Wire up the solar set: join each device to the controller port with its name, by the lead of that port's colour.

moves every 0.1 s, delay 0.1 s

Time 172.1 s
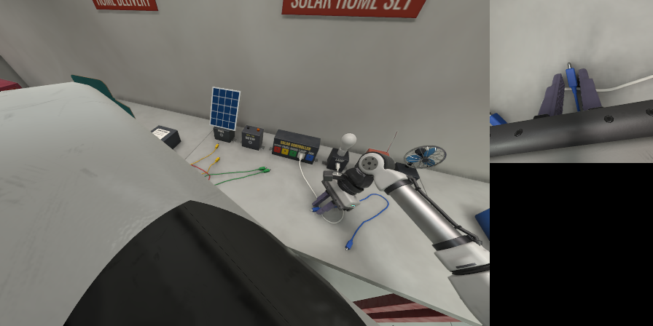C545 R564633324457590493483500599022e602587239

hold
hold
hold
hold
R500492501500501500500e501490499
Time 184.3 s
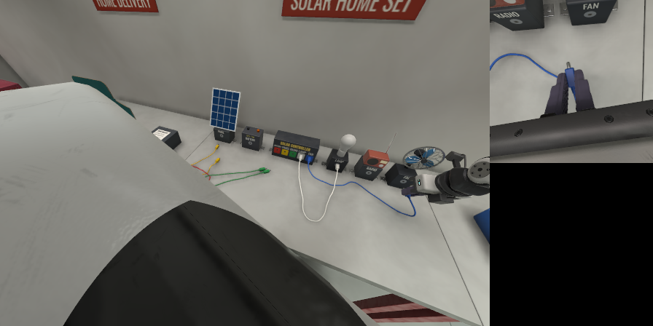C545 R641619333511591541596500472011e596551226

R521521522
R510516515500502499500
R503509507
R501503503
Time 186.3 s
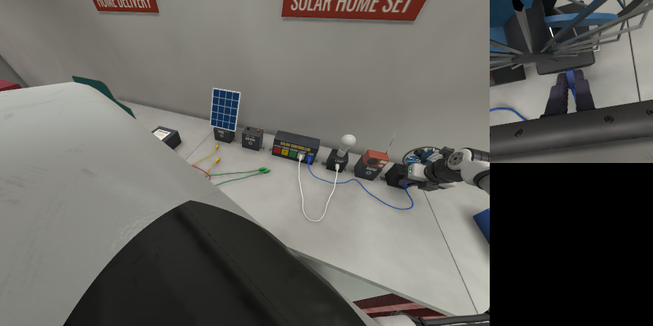C545 R654626348515590540593501463011e601561246

R502501504501500499500
R501501502500500499500
R501500500
R500500499499500500500
hold
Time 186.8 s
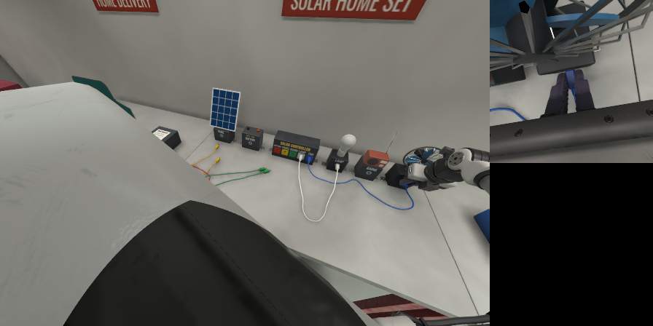C545 R654626347516590540593500463011e601561245

hold
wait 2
R500500499500500500515
hold
hold
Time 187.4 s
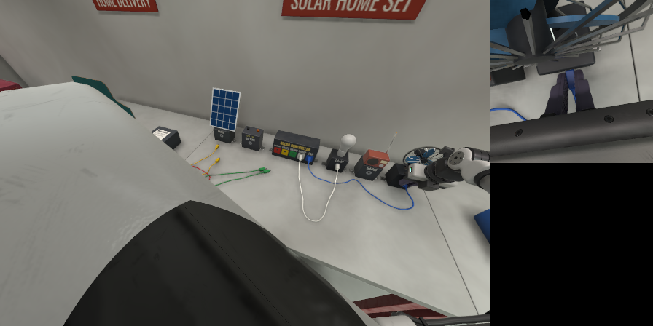C545 R654626347516590540593500463011e601561246

hold
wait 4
R498493497
R494486495
R480477494500501500500
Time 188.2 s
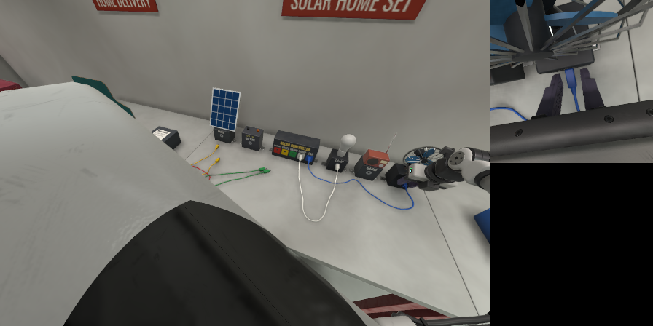C545 R653626347516591540593500463026e600560245

R465475495500502500500e492470483
R451478500500504500500e491469484
R443485504500507500500e495486486
R439491509500509500500e499499490
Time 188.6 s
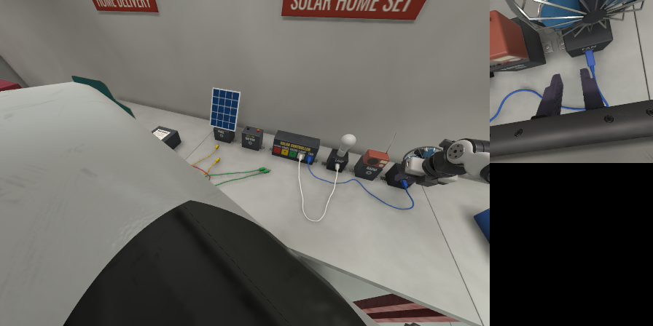C545 R641616345517590539592500460026e598550239

R439494510500512500500e501503499
R439496511500513500500e502504508
R439498512501514500500e501500515
R440500513501514500500e502504522
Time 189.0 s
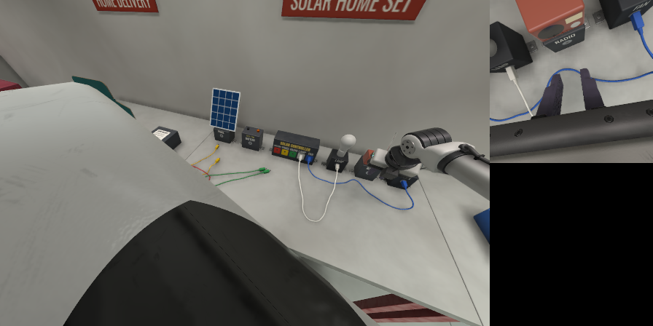C545 R616613349524590536584499446026e598550238

R440500513501514500500e501503530
R440501513500515500500e498498537
R440501513500515500500e496500544
R440503513500514499500e496507547
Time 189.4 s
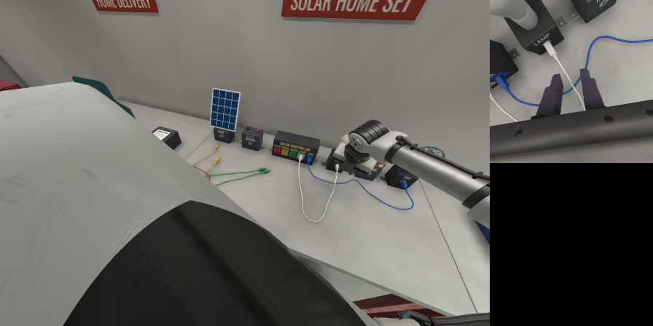C545 R591613354532589532572500430026e598551249

R440505513501514499500e491505552
R440505514501514499500e485498555
R440505514500515500500e479495558
R440506514500514500500e474498559
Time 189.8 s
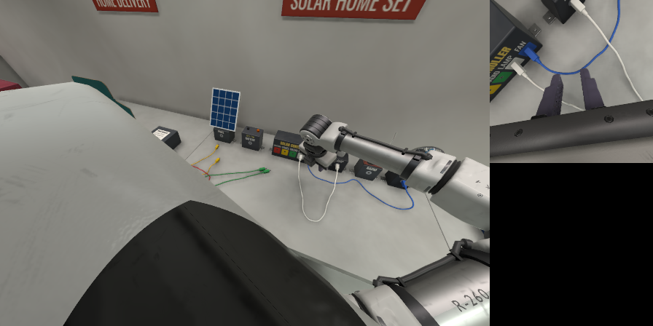C545 R566614360539588526556500417026e594551270

R441507514500514499500e470501558
R441509513500512499500e466504556
R441510514501510500500e464506552
R446513513501507500500e465506544
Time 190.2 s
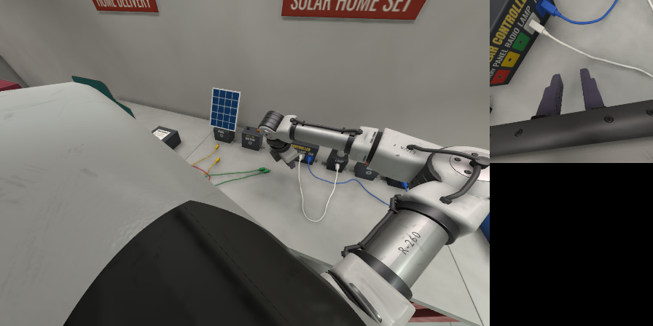C545 R542617365544588518539499408026e582551294

R455515511500504500500e467502535
R472516507e478503522
R486514504
R496509501
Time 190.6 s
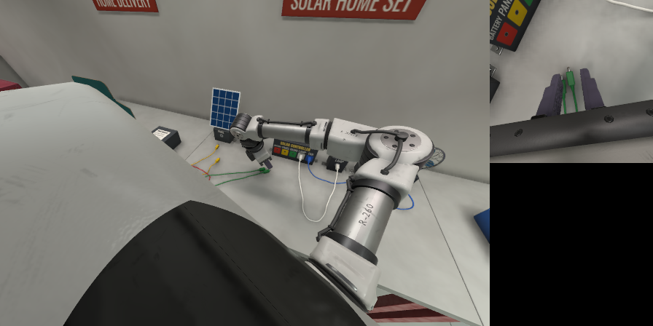C545 R524623369546588515533499406026e569553309

hold
hold
R501505501500500500496
R502511502
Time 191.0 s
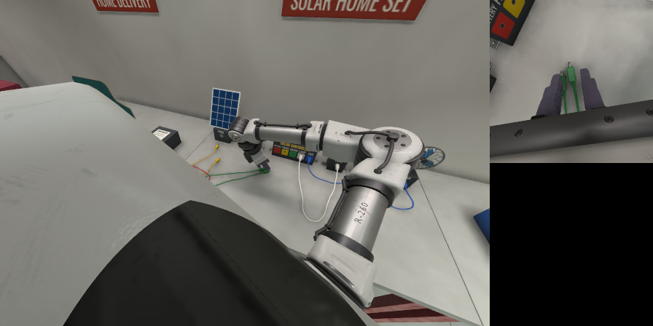C545 R522625370545588516533500406026e568554310

R503517503500501500500
R503518502
R501515501
R500511500
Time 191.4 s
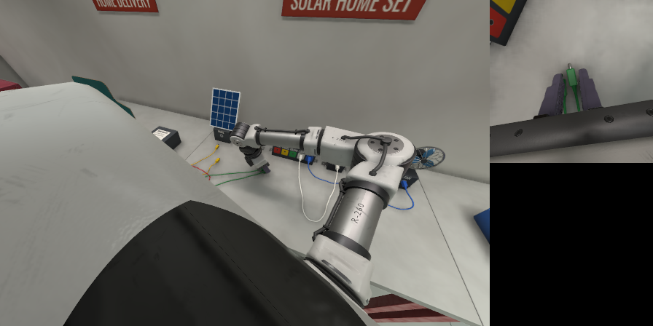C545 R524632371546588515532500405022e568558311

R500507500
R500507500500500501478
Re499498500
hold
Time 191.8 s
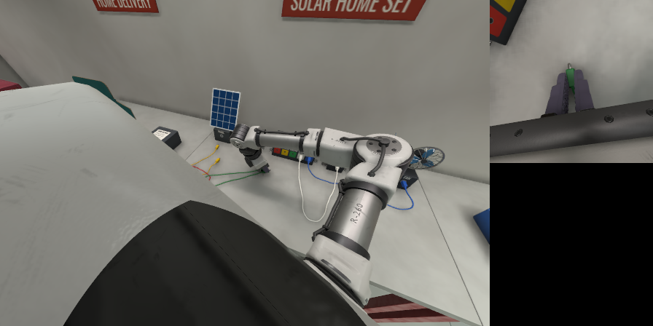C545 R523632371546587516532501405007e568559311

hold
hold
hold
hold
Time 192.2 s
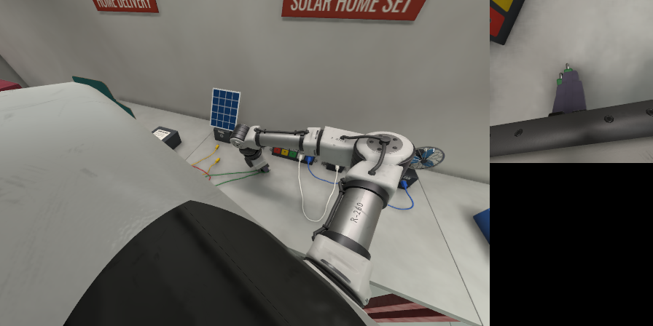C545 R523632371546588516532501405000e568558311

R501506500499499500540
R501505500499499500540
R501505500499500501540
R501504500499500501540
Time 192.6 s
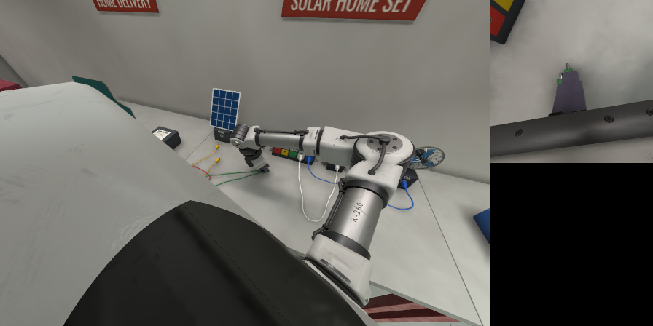C545 R523632371546587516532500405000e568558311

R501501500499500500540
R500497501500500500534
R498487500
R496478498500500500484
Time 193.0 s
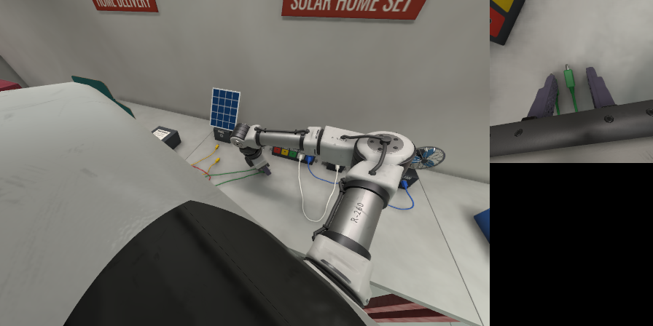C545 R523631371545588515532500405046e568558311

R496479498
R496486499
hold
R499498500
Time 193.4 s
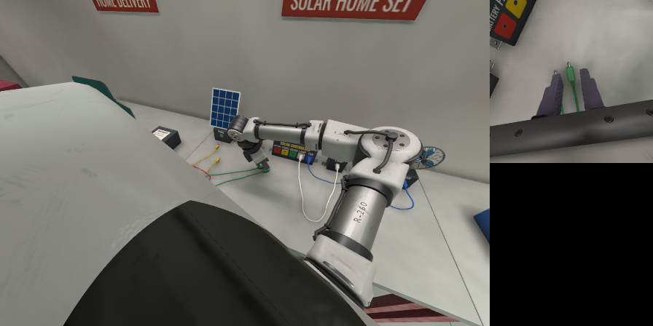C545 R522624370545588515532500405026e568554310

hold
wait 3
R502506501501500499496
R503514503
R504521504501499498500e498508504
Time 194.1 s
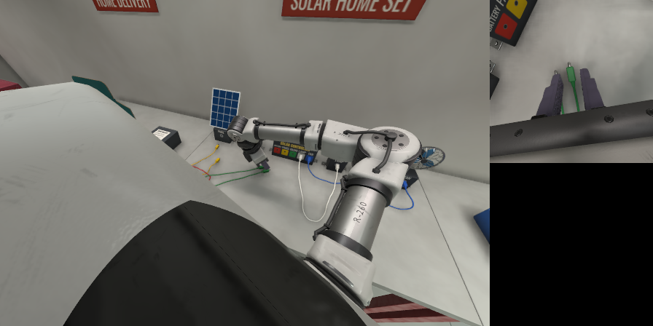C545 R522625371546587516532500405026e567555310

R503523504e497508505
R502519502
R501514500
R501510500500500500479
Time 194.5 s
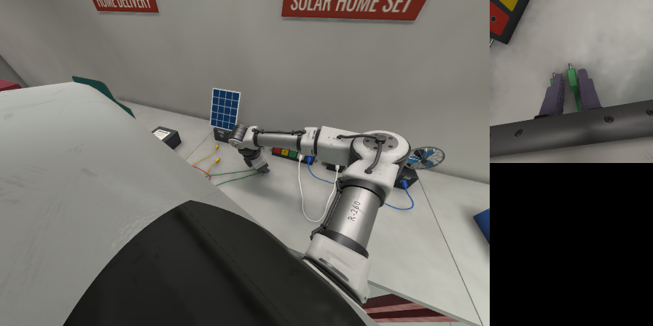C545 R523633372548586517533501406021e567558312

R501510500
hold
hold
hold
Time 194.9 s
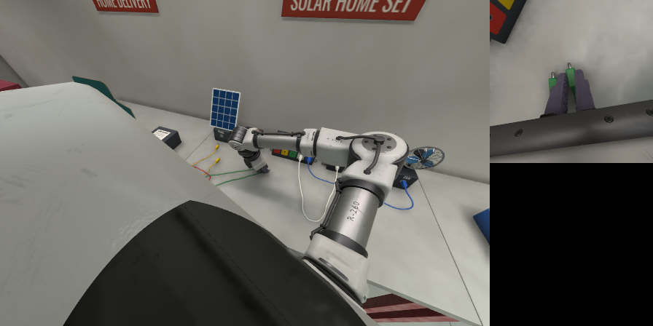C545 R523634372548586517533501406011e567559312

hold
R501505501499500501535
R501504501
hold
R501503501
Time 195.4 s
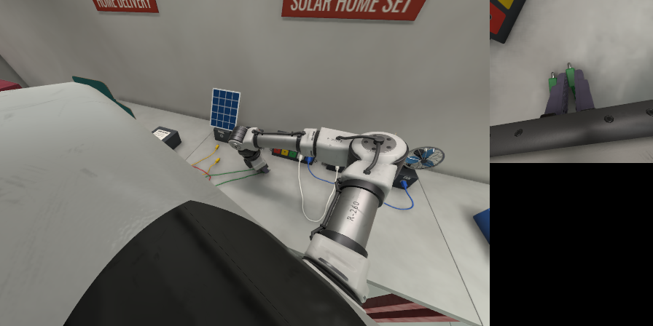C545 R523634372548586517533500406011e567559312

R500500501
R499491500
R498483499
R497478498500500500480
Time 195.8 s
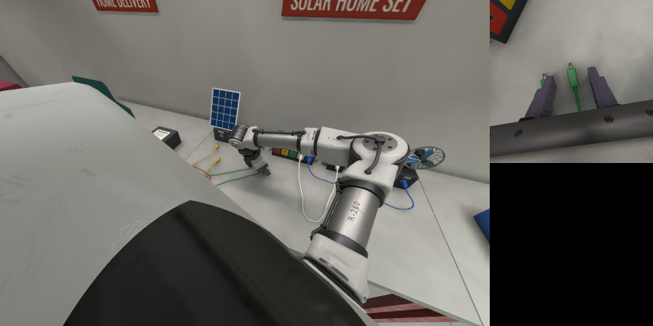C545 R523632372547587516533500406046e567559312

R496481499e498489498
R496486499e497490499
R497493499
hold
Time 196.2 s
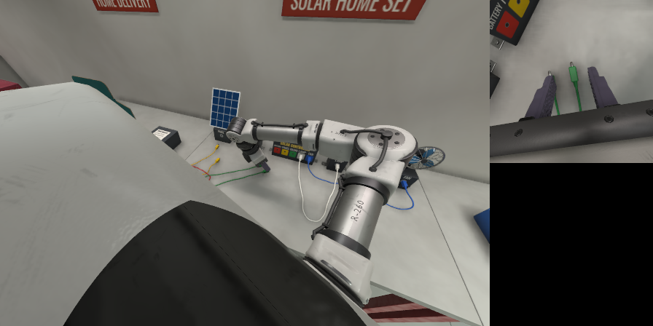C545 R522625371547587517533500406041e566554311

hold
hold
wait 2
R502506501
R504513501500500501500
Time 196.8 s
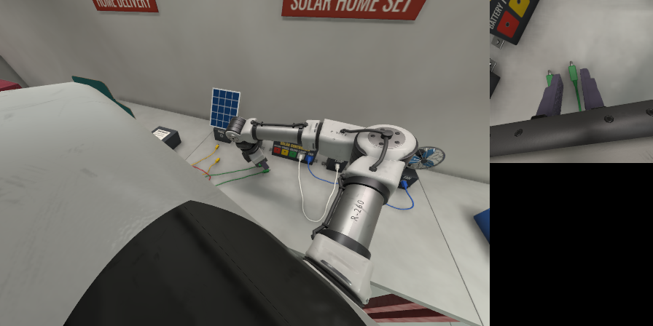C545 R521625371547587516533500406026e566554311

R505519501500500502500
R503521501500500502500
R502518501
R500513501e499505502
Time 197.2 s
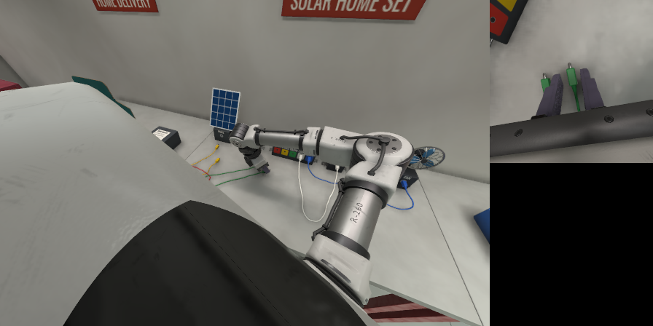C545 R523633371545588516533500405026e568558311

R500506500e499500501
hold
hold
R500500500499500500474
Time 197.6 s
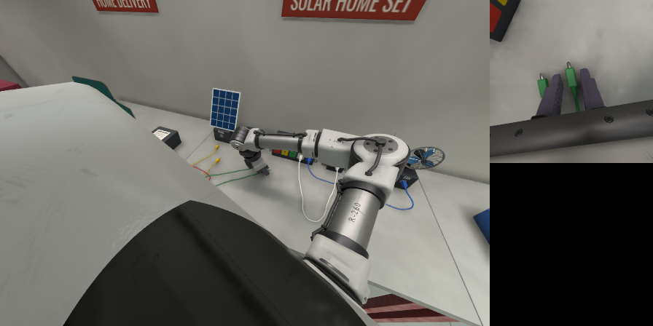C545 R523635372545588516533501406026e568560312

hold
hold
hold
hold
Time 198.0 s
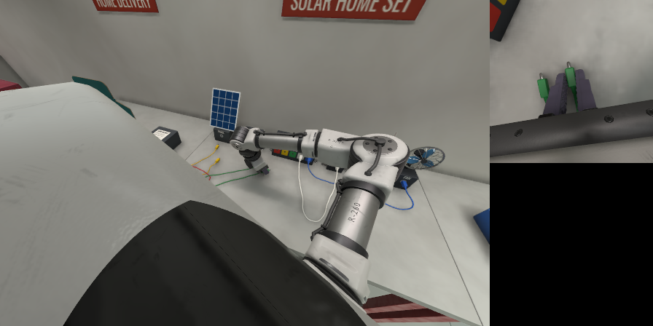C545 R523635371546588516533500406012e567560312

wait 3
R500494500
R502486500500498500500
R507476501501490500500
R514471503501480500500e520480475
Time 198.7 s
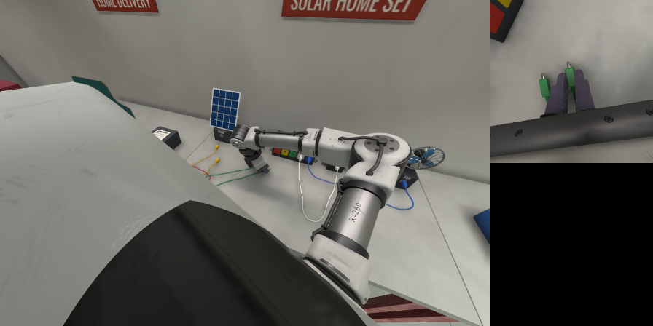C545 R523633371545588516534500406011e568559311

R526473505500469500500e531480461
R535479506500461500500e539485449
R541488509500458500500e541497445
R541496512500460500500e535506450
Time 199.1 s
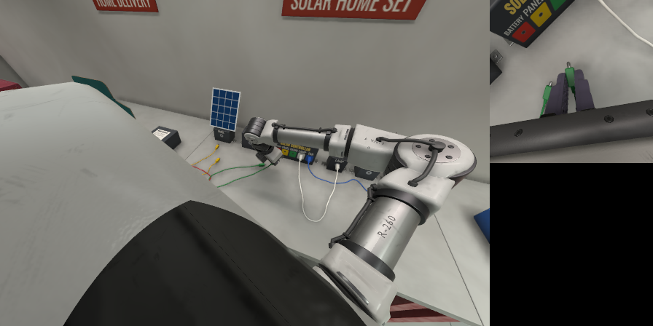C545 R533622373535588533567500426011e579551297

R536506517500471500500e524514467
R529513520500483500500e513516485
R518515518500492500500e504514500
R509511513
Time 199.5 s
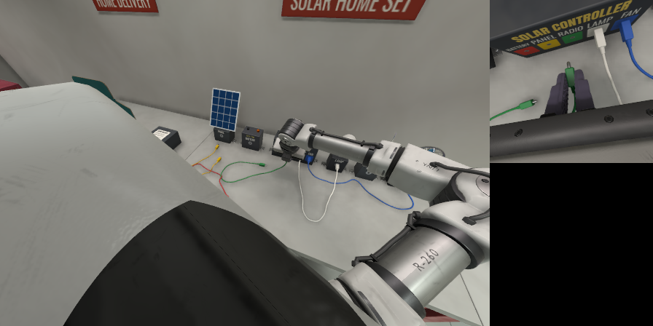C545 R547623380519588544592500460011e590555283

R503506507
hold
hold
hold
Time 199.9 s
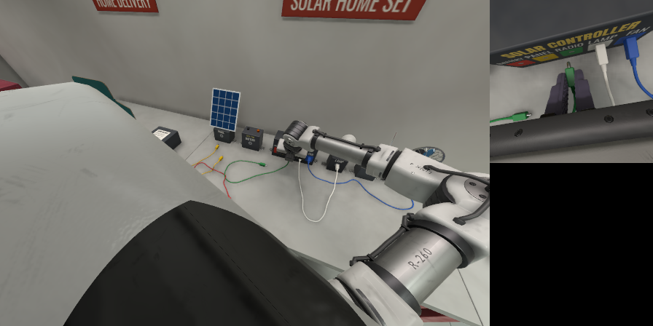C545 R550627383518588545593500463011e590558284

hold
R503499501
R506499503
R507500505
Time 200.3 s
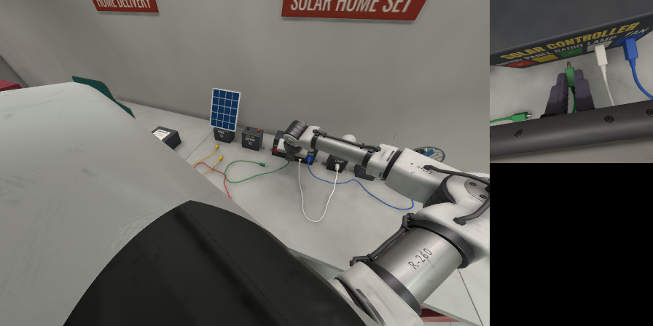C545 R551626383518588545593500463011e590558284

R506500505
R505500506
R504500507501500499500
R504500509
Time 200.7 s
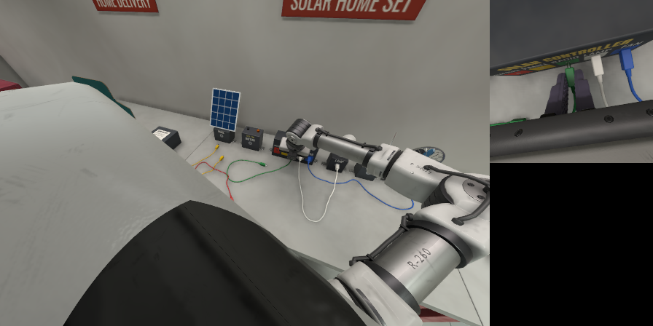C545 R553626386518588544593500463011e590559284

R505501510502500499500
R505501510
R504501509502500499500
hold
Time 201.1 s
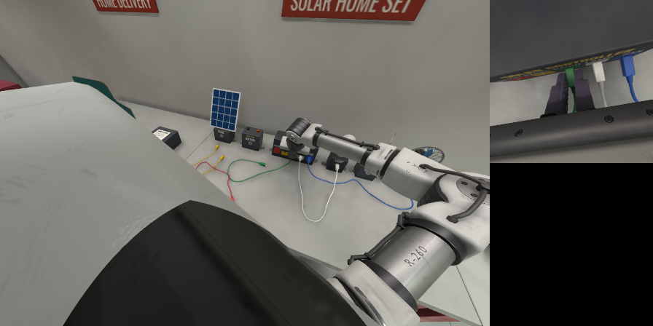C545 R554626388518588545593500463011e590560286

R504501508503500499500
hold
R503501506
hold
R501500503501500500500e499497500
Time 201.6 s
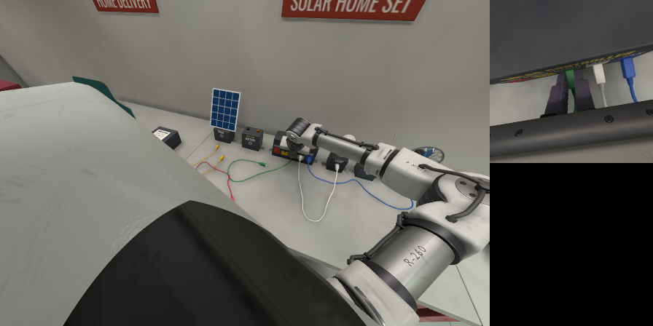C545 R554626388518587545593500463011e590560286

R500500500500500500500
R499500499
hold
hold
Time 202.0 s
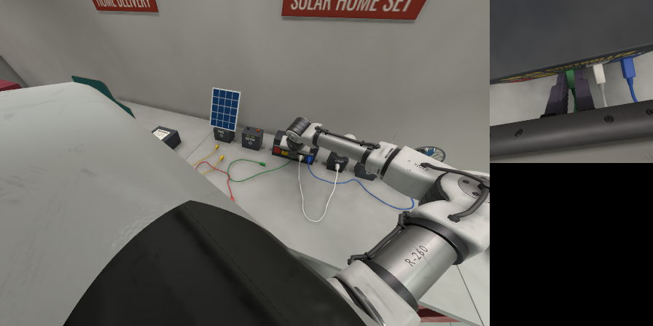C545 R554626388519587545593500463011e589559285

R499500499499500501515
hold
hold
hold
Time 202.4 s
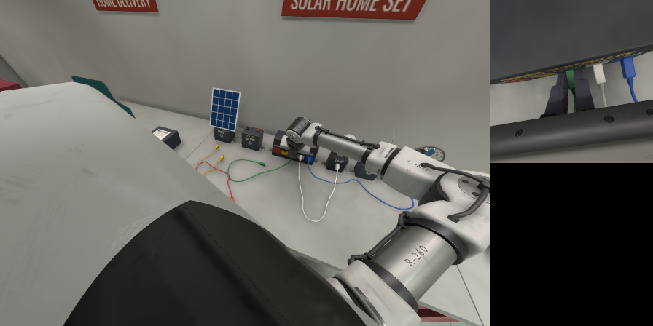C545 R554626388518587545593500463011e589559285

hold
hold
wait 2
R499494497
R496487494500502500500
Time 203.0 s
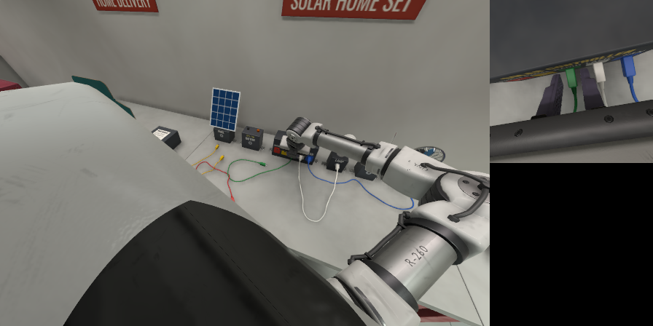C545 R554626388518588545593500463026e589559285

R488480490500509500500
R480478490500518500500e487480513
R475483492499529500500e477479527
R474491495499538500500e469486539
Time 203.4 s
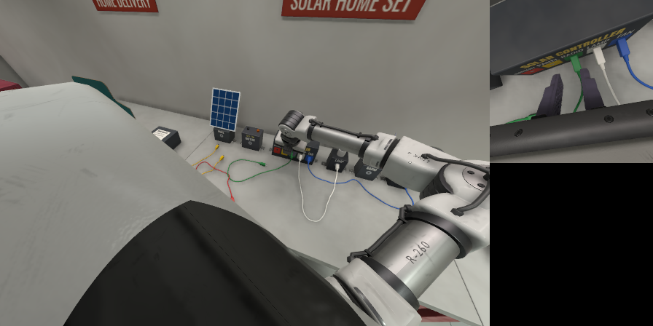C545 R548618384525588541585500447026e587554286

R474498498499543500500e464493544
R474501499499544501500e462500544
R474502499500544501500e462505541
R473504499500544501500e462510538
